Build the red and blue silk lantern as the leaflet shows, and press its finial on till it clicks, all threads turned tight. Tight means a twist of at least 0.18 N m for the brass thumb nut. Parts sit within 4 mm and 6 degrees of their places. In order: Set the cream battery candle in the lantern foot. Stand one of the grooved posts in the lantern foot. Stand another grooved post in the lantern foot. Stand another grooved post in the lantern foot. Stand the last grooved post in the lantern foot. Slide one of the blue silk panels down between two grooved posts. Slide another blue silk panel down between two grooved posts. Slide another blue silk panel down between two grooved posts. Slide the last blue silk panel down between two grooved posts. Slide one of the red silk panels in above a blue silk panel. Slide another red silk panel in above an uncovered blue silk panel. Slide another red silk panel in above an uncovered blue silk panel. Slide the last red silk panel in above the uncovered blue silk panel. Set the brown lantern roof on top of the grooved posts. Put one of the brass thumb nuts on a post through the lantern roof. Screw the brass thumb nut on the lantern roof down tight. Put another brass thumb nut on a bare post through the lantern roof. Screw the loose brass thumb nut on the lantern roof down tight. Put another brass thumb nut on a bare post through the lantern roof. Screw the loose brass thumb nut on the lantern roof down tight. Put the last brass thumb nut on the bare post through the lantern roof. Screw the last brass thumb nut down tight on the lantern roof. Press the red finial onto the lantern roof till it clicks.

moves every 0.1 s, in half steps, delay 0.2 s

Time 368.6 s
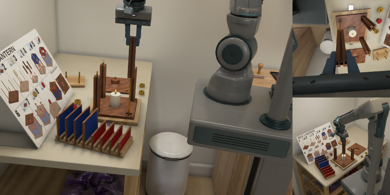C526 R495581513502597524400501505021e569480501

R504500498
R504500501
R503500506
R500500506
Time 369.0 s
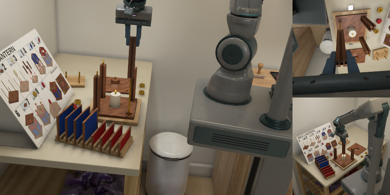C526 R495581512501597524400500505021e570480500

R497500503
R496500502
R494502500
R499506499
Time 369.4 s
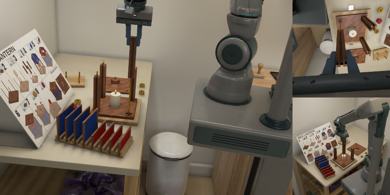C526 R495582513501597524400500505021e570480500

R501510499
hold
hold
hold
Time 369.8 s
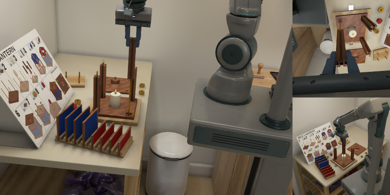C526 R495583513502597524400500505021e569480501

R500518500
R500538500
R500562500
R500580500
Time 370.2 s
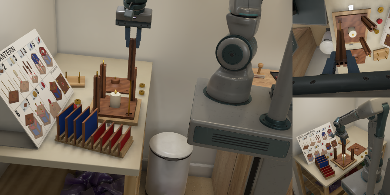C526 R495584512501597524400500505021e568481501

R500592500
R500594500
R500590500
R501584499
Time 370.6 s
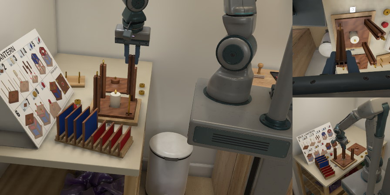C526 R495600513502597524400500506021e557483506

R500564500
R500542500
R500518500
R500506500
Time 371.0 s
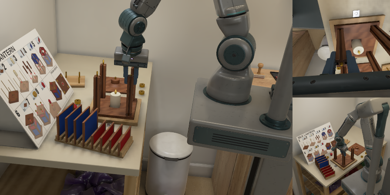C526 R495618513502597524400500506021e542488510

hold
hold
R500500500
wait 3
R500500500500500500515
hold
